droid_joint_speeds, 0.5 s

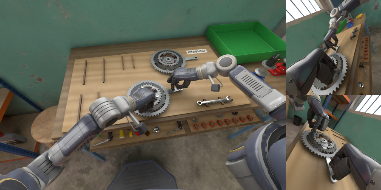R joints 74 67 -92 89 120 -60 -66, 457 -206 31, 4 34 -94, 37 87 33, 0, tips 21 44 81, 19 38 120, 6 44 74, -10 40 66, -23 39 60. L joints 33 28 -82 120 22 -64 17, 366 -87 50, 14 -31 -94, -62 72 -33, 0, tips 21 -44 80, 18 -46 124, 6 -44 74, -10 -40 67, -22 -39 60. Torso joints 507. Base. Camera 100 -12 537, 55 -8 -83, -15 -99 0

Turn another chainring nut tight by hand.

[0.00, 0.00, 0.00, 0.00, 0.00, 0.00, 0.00, 1.00, 0.000, 0.000, 0.000, 0.000, 0.000, 0.000, 0.000, 0.000, 0.000, 0.000, 0.000, 0.000, 0.000, 0.000, 0.000, 0.12, 0.06, 0.03, -0.04, 0.19, 0.05, -0.13, 1.00, 0.000, 0.000, 0.000, 0.000, 0.000, 0.000, 0.000, 0.000, 0.000, 0.000, 0.000, 0.000, 0.000, 0.000, 0.000, 0.000, 0.000, 0.000, 0.000]
